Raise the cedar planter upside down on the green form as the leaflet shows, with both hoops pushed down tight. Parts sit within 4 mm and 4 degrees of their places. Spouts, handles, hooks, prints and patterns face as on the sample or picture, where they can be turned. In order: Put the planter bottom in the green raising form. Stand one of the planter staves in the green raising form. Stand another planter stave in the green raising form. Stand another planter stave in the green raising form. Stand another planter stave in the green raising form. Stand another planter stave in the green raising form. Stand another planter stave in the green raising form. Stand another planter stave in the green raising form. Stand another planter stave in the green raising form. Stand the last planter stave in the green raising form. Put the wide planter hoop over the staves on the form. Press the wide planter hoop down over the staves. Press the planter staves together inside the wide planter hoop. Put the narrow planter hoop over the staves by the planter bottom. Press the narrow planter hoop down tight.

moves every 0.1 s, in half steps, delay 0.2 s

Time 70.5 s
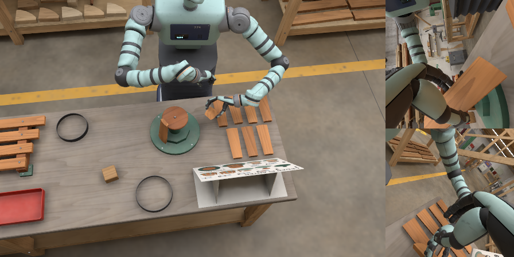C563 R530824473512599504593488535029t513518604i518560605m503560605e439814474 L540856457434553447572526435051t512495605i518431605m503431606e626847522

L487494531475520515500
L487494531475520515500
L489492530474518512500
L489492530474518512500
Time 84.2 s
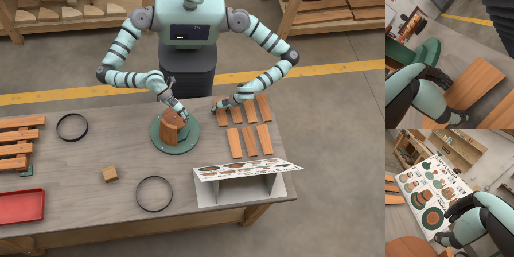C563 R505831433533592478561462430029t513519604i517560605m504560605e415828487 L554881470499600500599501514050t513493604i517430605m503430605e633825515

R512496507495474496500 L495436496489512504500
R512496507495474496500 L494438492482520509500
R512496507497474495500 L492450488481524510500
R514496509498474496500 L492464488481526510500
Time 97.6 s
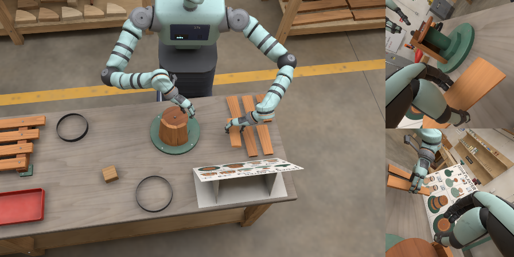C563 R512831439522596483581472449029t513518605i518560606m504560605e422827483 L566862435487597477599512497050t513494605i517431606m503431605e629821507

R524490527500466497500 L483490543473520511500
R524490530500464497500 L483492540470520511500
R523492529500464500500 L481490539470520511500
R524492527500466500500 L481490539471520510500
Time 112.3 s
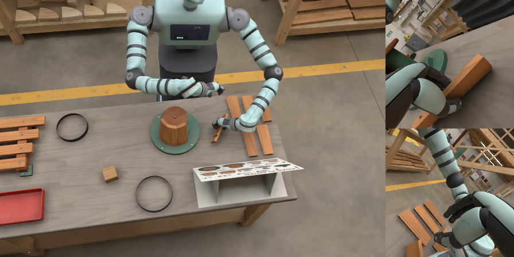C563 R540825461522597512590475536029t513518605i518560606m504560605e451818474 L551879445495600502593505463014t514471603i518445605m504444605e612828493

L495494503495500488500t501491497
Lt501490497i500509497m500504499
Li500510497m500504499
Lt501489497
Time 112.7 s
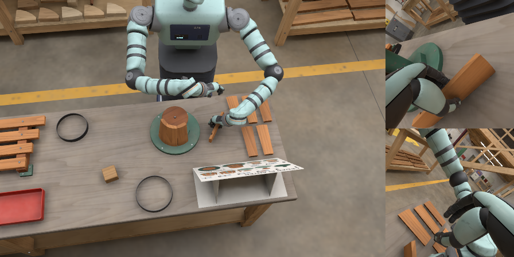C563 R540825461522597512590475536029t513518605i518560606m504560605e451818474 L549878446510599496592489463012t513470603i517446605m503445604e611825492

hold
hold
hold
R498496493506508502500 Lt501488496m500505499
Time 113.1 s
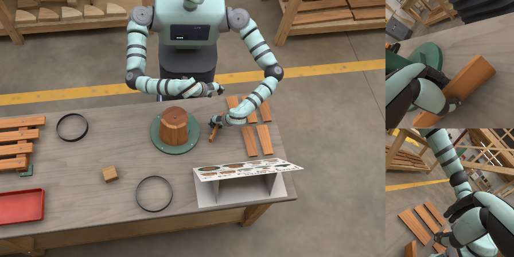C563 R540826461522597512590475536029t513518605i518560606m504560605e451818474 L549878446510599496592490463012t513471603i518447605m503445605e611826492

R496494483512518505500
R495494475516524506500
R494496472518526507500 L497492503
R496498471521528507500 L497472503496502502500
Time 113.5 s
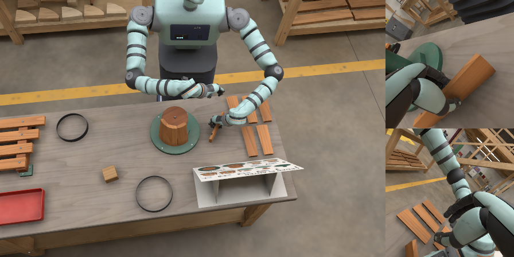C563 R539825458521596516593475526029t513518605i518560606m504560605e450817474 L549878446509599496592490463012t513470603i518447605m503446605e611826492

R494500469522530505500 L497452503493502505500
R493502471520530504500 L499452504487504510500
R493504471519528505500 L500460503479508516500
R494508469520528504500 L500470503476510519500
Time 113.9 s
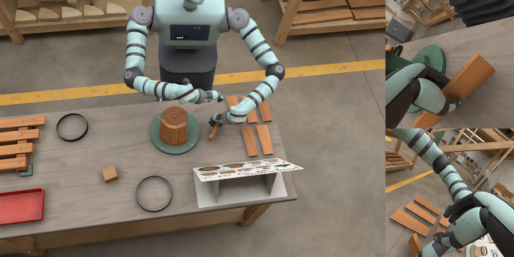C563 R538825451522594527597477501029t513518605i518560606m504560605e449816473 L548871446507599492592491462012t513470603i518447605m503446605e614823493

R494510469522530502500 L503476503475510521500
R494512469522530502500 L503480503475510521500
R494514469522528502500 L500484503475510521500
R491516470522528502500 L502486501475510518500
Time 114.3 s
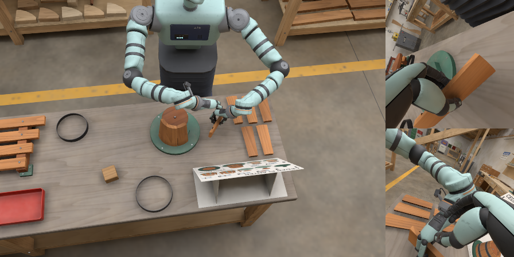C563 R537828444526589537595482476029t513518605i518560606m504560605e448816474 L548865445490596474590497456012t513471603i518447605m503446605e620826499

R491518470520530501500 L502488501475510518500
R493520471521530499500 L502488501475510521500
R493522471521528499500 L502488501475510521500
R492526472521528499500 L500490500475510518500
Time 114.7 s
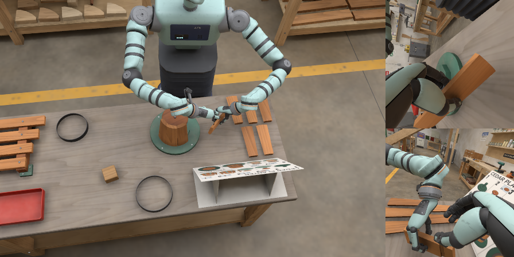C563 R536832437535582545587489453029t513518605i518560606m504560605e447818474 L548862445474587458586502449012t513471603i518447605m503446605e624832506

R492526472520528498500 L500492500475510518500
R493522476515524497500 L499494502479508516500
R494516485511518499500 L500494503485506511500m501505498
R495508493507510501500 L499494502492504506500
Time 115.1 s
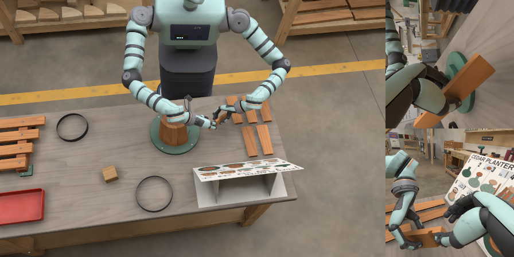C563 R535838430546574549575497434029t513518605i518560606m504560605e446820475 L548860444458572445582504442012t513471603i518447605m503446605e625839512

hold
hold
R497496503498500499500
hold
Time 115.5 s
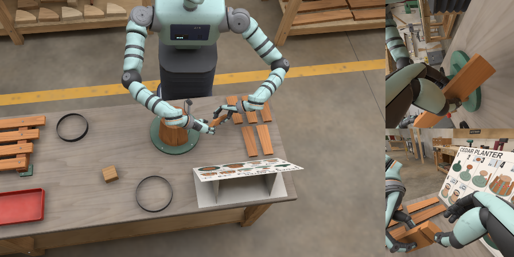C563 R535840428549571550571500430029t513518605i518560606m504560605e446821475 L548860444454568443580505440012t513471603i518447605m504446605e625840513

R499500504
R508512512501500498500
R516526518504498495500
R519526521
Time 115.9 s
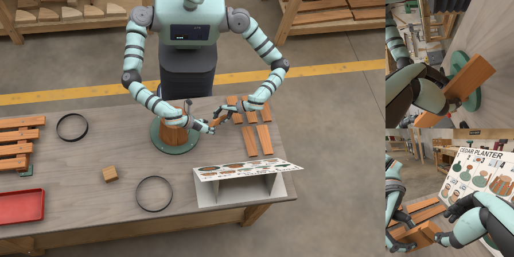C563 R536841429550571550571500430029t513518605i518560606m504560605e446822475 L548860444454568443580505440012t513471603i518447605m504446605e625840513

R515522520
R507510514
hold
hold
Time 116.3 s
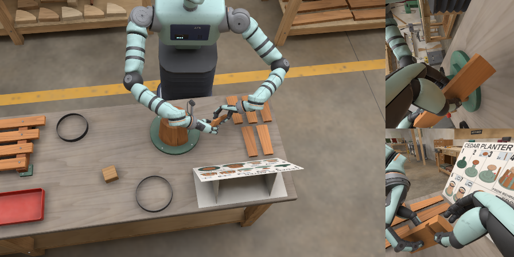C563 R540846432551569551572499430029t513518605i518560606m504560605e447826476 L548860444454568443580505440012t513471603i518447605m504446605e625840513

Rt500503500i500496500m500498500
Rt500506500i500494500m500495500 Lt502488496m500506497
Ri500494500
Rt500505500i500494500m500495500
Rt500504500i500494500m500495500
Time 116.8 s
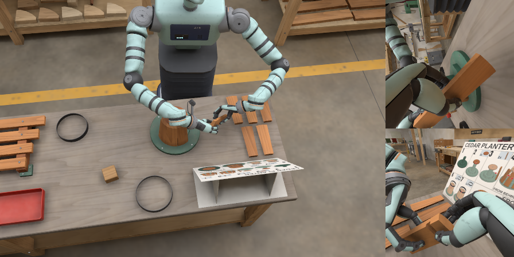C563 R540846432551569551572499430020t513523605i518555606m504556605e447826476 L548860444454568443580505440011t514471604i518447605m504446605e625840513

Rt500505500i500493500m500495500
Rt500505500i500497500m500495500
Rt499500500i500499499m500495500
Rt500505498i500494498m500499499
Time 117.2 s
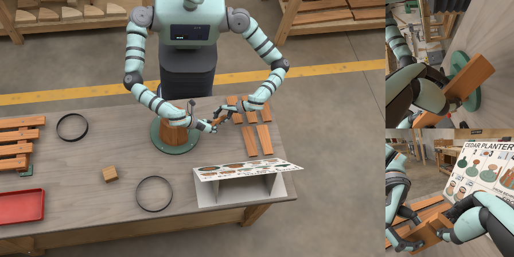C563 R540846432551569551572499430013t513526605i518551606m504551605e447826476 L548860444454568443580505440011t514471604i518447605m504446604e625840513

Rt501512496i499490497m500498498
Rt501518494i499487496m500497498
Rt501519494i499487495m500496498
Rt502518494
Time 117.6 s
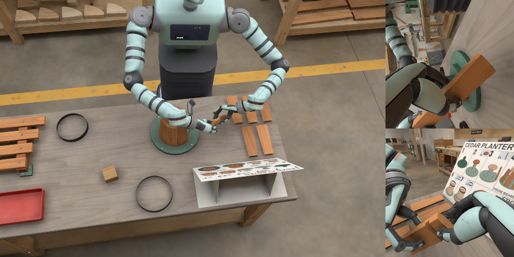C563 R540846432551569551572499430011t513527605i518550606m504550605e447826476 L548860444454568443580505440011t514471604i518447605m504446604e625840513

Rm500495498
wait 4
Lt500491497i500507498m500504498
Lt500497499i500502499m500501499
Lt500501500i500499500m500499500
Lt500501500i500499500m500499500
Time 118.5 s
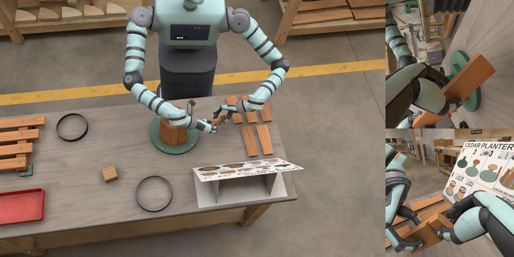C563 R540846432551569551572499430010t513527605i519549606m504550605e447826476 L548860444454568443580505440012t514471604i518447605m504446604e625840513

Lt500502500i500498500m500498500
Lt500502500i500498500m500497500
Lt500507500i500494500m500494500
Lt500513500i500489500m500489500
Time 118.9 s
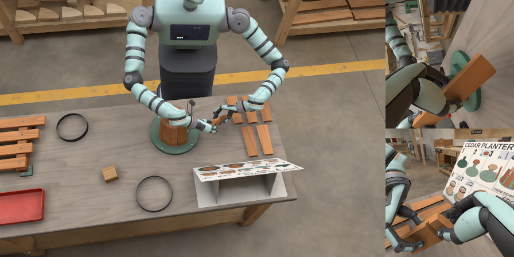C563 R540846432551569551572499430010t513527605i519549606m504550605e447826476 L548860444454568443580505440016t514473604i518445605m504444604e625840513

Lt499518501i500484501m500485501
Lt499518501i500484501m500484501
Li500490500m500490500
hold
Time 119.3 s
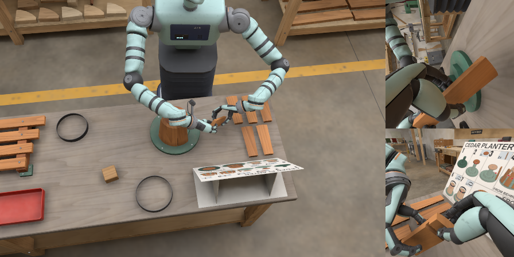C563 R540846432551570551572499430010t512527605i519549606m504550605e447826476 L548860444454568443580505440044t513488605i518431606m504431605e625840513

hold
hold
L501494506
L512478520
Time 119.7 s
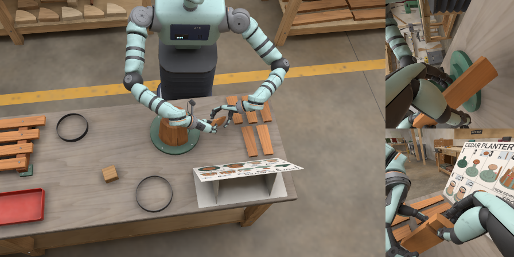C563 R540846432551570551572499430010t512527605i519549606m504550605e447826476 L548860444454568443580505440060t512497605i518424606m504424605e625840513

L523462535501498498500
L527466540510492498500
L525478539518484497500
Rt504518494 L520490532522480495500
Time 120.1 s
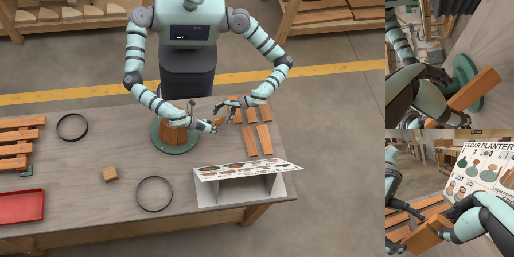C563 R540846432551569551572499430010t512527605i519549606m504550605e447826476 L553855450456570444582506443061t512497605i518424606m504424605e631835518

L515500525525478495500
R493494502492498504500 L515506523526476493500
R488488505481494508500 L515506523526476493500
R484482507473492511500 L514504524526476493500
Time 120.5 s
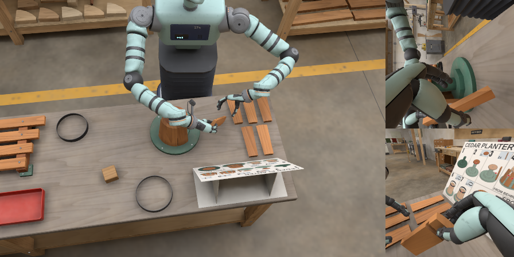C563 R539846432549571550572498431010t513527605i519549606m504550605e447826476 L558855456469582451591511460061t512497605i518424606m504424605e636829522

R481478508469490513500 L515504525526478493500
R479478506467488512500 L515506525526478493500
R478482505467488512500 L514506524526476493500
R476482507467488515500 L515506523526476493500
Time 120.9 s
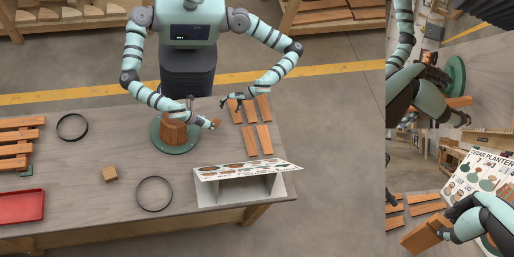C563 R535843433539585535578490438010t513527605i519549606m504550605e442822475 L562857461481592464597512479061t512497605i518424606m504424605e639822525

R475482508467488515500 L515506523526476493500
R474482507469488513500 L516506521526476493500
R469484506469488513500 L515506523526476493500
R465488505469488513500 L517512527526478493500
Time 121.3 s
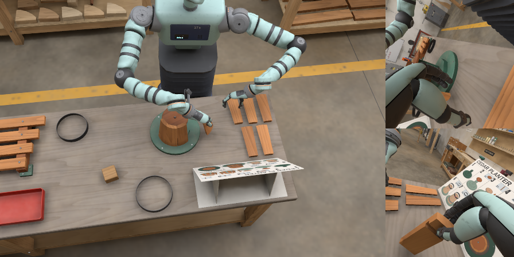C563 R530840433526595515584485448010t513527605i519549606m504550605e437818475 L567859466491598481600509500061t512497605i518424606m504424605e641816527

R459492503470486511500 L520518526524478493500
R453498500478486508500 L518530525517484496500
R453502498486488504500 L515534523511490496500
R470502499493494502500 L509522515
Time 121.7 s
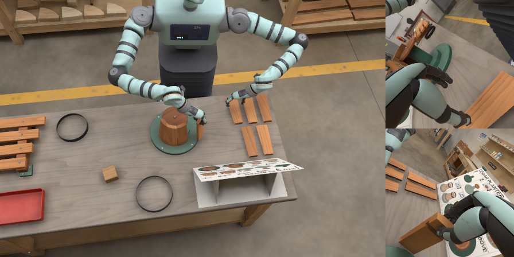C563 R521839433518598496590482460010t513527605i519549606m504550605e429817477 L571864472498600497599503517061t512497605i518424606m504424605e642812530

hold
L500498503500500500500
hold
R497498503 L497498503
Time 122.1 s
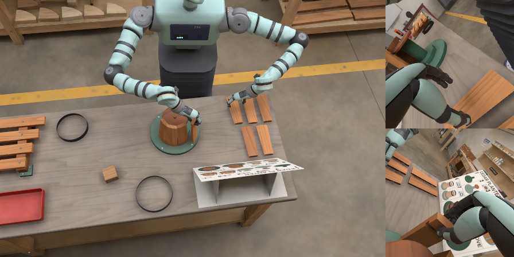C563 R517840432517598493591482463010t513527605i519549606m504550605e427818478 L573868474499600500598501519061t512497605i518424606m504424605e643813531

R491498505503500503500 L496508502502500491500
R485500506507498504500 L493518502504500483500
R483502504509498505500 L492526504505500475500
R485502503509500505500 L492532504504500473500
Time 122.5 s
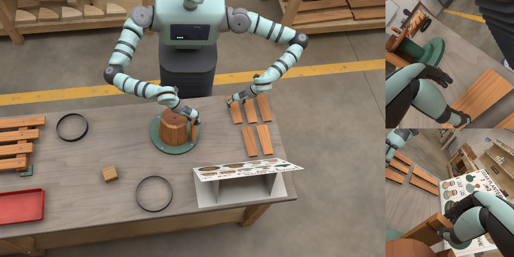C563 R516841433515599496592485463010t513527605i519549606m504550605e426817478 L572870474505600501598495519061t512497605i518424606m504424605e642814528

R486500504506500505500 L495534503504500480500
R485500506502500504500 L496532505502500488500
R485500506 L497524503
R488500505 L497514503i500502500m499503501
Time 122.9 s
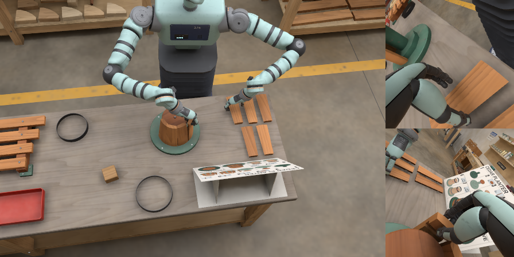C563 R513842434512599501592489463010t513527605i519549606m504550605e425816479 L572878474520598504596480519061t512497605i518424605m504424605e639818523

R491500505500500497500 L499506502500500503500i500501500m499501500
R491500505498500496500t502514496i499490497m500497499 L499502502499500507500t500494500i499504500m500502500
R492500504t500505499i499497499m500499500 L500500503497500510500t500497500i500504500m500504500
R495498503500500497500t500499500i500501500m500501500 L502500504497500510500i500504500m500505500
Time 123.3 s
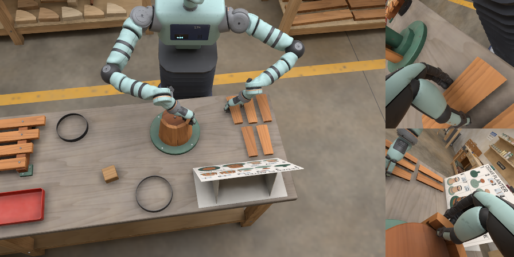C563 R511842434513599500592488463010t513526605i519549606m504550605e423817480 L572881474518598504597482519058t512496605i518426605m503425605e639820524

R496498502t500499500i500501500m500501500 L507500504497500510500t500498500i500504500m500505500
Rt500499500i500502500m500502500 L515502504497500513500i500505500m500505500
Rt500498500i500502500m500503500 L516500506497500516500t500498500m500504500
R497494503t500495499i500507499m500506500 L516500506497500513500t500499500i500501500m500501500
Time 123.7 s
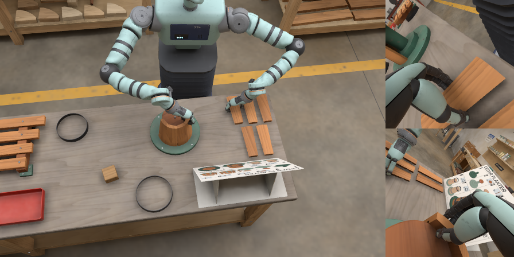C563 R510842434514599500592487463014t513524605i519551606m504551605e422818480 L573882475509600502598491519050t513493605i518431606m503431605e641820528

R497480503t500493499i500509499m500508500 L507496504499500502500t501492500i500504500m500501500
R495464503t500495499 L496492502501500493500t501485499i500508499m500503499
R493458502t500498500i499503500 L490492500503500487500t501484498i499510499m500504499
R493464502 L488492498503500487500t501484498i499511499m500507499
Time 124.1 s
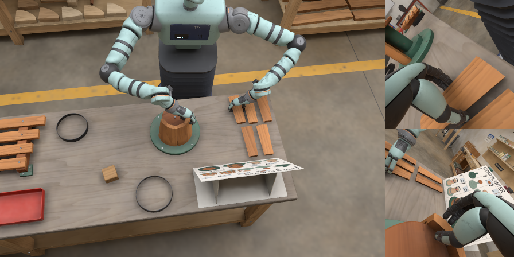C563 R510839435514599500592487463028t513519604i518560605m504559605e421815480 L575882475506600501598494519048t513492605i518432606m503432605e642819530

R493478502 L494490501501500496500t501484498i499512498
R496490502 L505488504498500509500i500512498
L513486506496500520500t500484498
L518488507493500528500
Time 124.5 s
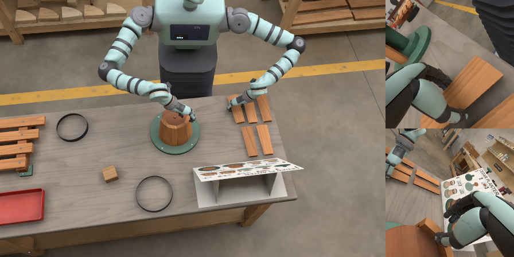C563 R509834434514599500592487463029t513518604i518560605m504560605e421813480 L575880475508600502598492519046t513491605i517433605m503433605e641818529

L521488507492500532500
L519486505493500531500
L512490505496500517500
L503496503498500506500
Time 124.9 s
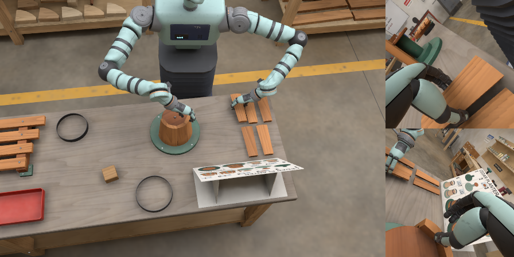C563 R509834435514599500592487463029t513518604i518560605m504560605e421813480 L578878476485599497597515519046t513492605i518433605m503433605e644818538

hold
R497498503
hold
hold
hold
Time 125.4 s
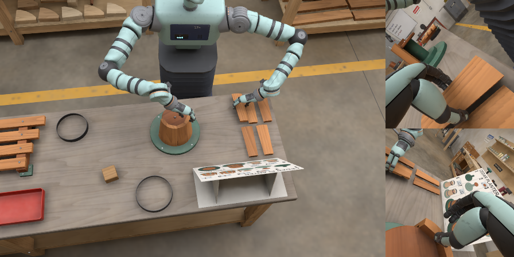C563 R509834435514599500592487463029t513518604i518560605m504560605e421813480 L579878476483598496597518519046t512492605i518433605m503433605e644818539

L499494502
L499476502
L497460503
L497468503
hold
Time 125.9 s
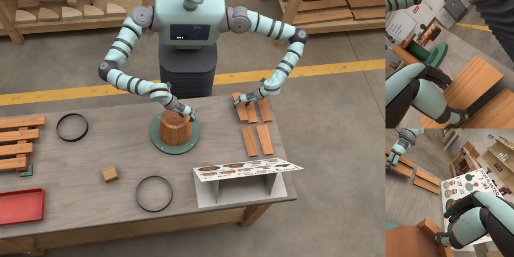C563 R509834435514599500592487463029t513518604i518560605m504560605e421813480 L579873476483598497597518519046t512492605i518433605m503433605e645815540

hold
hold
R499496507498496496500 L499470502
R499494514498490493500 L495442503496504502500
R498492522498486490500 L481440505487514503500e499476494
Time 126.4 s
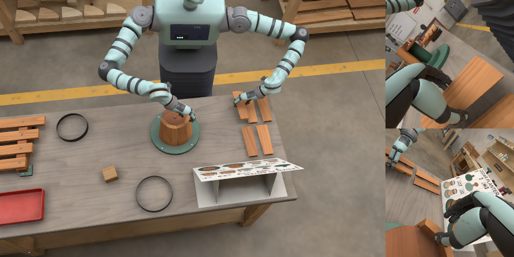C563 R509834435515599500592486463029t513518604i518560605m504560605e421813480 L579871476483598497597518519046t512492605i518433605m503433605e645813540

R500492526497482487500 L468454505481522505500e498496490
R501494527499480486500 L463470504478524505500e498514490
R503492528500478484500 L461484504476526507500e494530485
R503492528500478484500 L459488503476526507500
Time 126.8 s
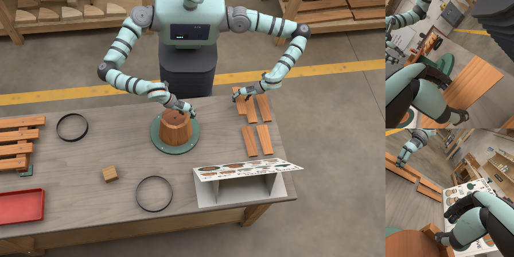C563 R509833439523597500594478475029t513518604i518560605m504560605e419817482 L574860476479597488598521505046t512492605i518433605m503433605e645810539

R501494527499480486500 L459490503475526505500
R500494528499480486500 L458490504475526505500
R501494530500480484500 L458492504478526505500
R503496528500480484500 L459492503478526505500
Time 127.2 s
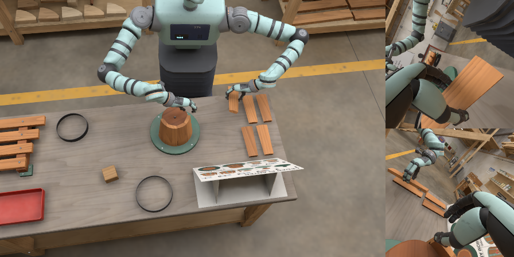C563 R511832445533594504594467490029t513518604i518560605m504560605e418823484 L565858476471593476595525481046t512492605i518433605m503433605e643817536

R502496525500478484500 L459490503476524507500
R501496527501478486500 L461492504476524507500
R503496528501480486500 L459492503476526507500
R503498528501480486500 L459490503478526505500
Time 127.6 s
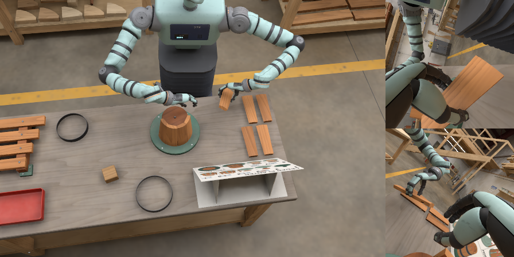C563 R512831451543590509590456505029t513518604i518560605m504560605e419828485 L556857476462586466588523459046t512492605i518433605m503433605e641825532

R501498527503478484500 L459490503478524505500
R501498527503478484500 L459492503475526505500
R502498525501480486500 L462492502475526505500
R504500527501480486500 L460492501476524507500
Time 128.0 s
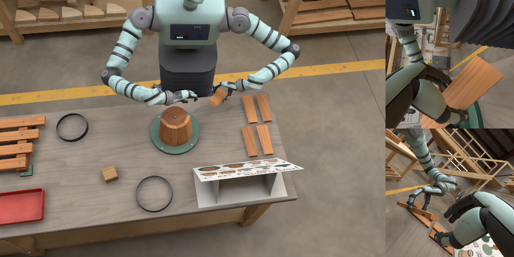C563 R513831457551584518582446519029t513518604i518560605m504560605e421834486 L546855476451577461577518439046t512492605i518433605m503433605e636832526

R503500528504480485500 L460492501478524505500
R504498527504480485500 L462492502478524505500
R504498524503482487500 L465492502481522505500
R502500520502484491500 L470492501483520504500
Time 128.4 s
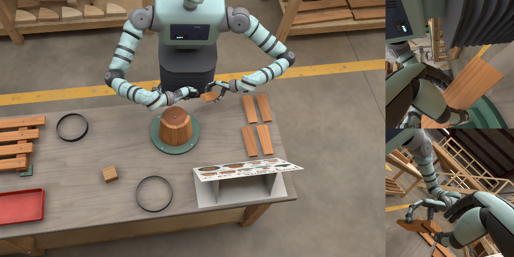C563 R514831463557578528572437529029t513518604i518560605m504560605e425838487 L538854476439568458563508423046t512492605i518433605m503433605e630838520

R500500516502490494500 L477494502486514504500
R501498508501494496500 L487496503492508501500
hold
hold
